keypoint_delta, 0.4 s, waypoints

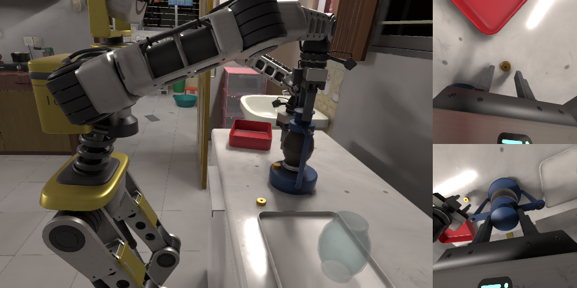R 243 195 688, 0 100 0, -9 0 -100, 53. L 276 368 865, 1 100 0, 92 0 40, 44. Base. Camera 412, 2 40 92, 100 -5 0

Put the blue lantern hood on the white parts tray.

R500494500500500494500500506 L500500500 B500500500
